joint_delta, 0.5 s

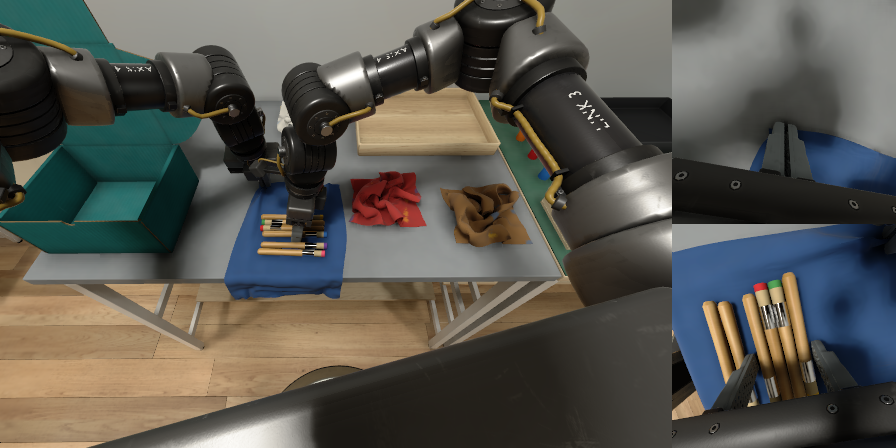R joints 100 10 -108 105 -61 1 110, 478 -21 17, 5 18 -98, 97 -25 0, 63. L joints 100 2 -116 76 -61 4 -26, 624 36 15, 23 -5 -97, -22 -98 0, 2. Torso joints 629. Base. Head -14 55. Camera 119 -17 514, 56 -14 -82, -24 -97 0

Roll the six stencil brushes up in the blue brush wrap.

R518505515521488513519500 L498500499498501500499502
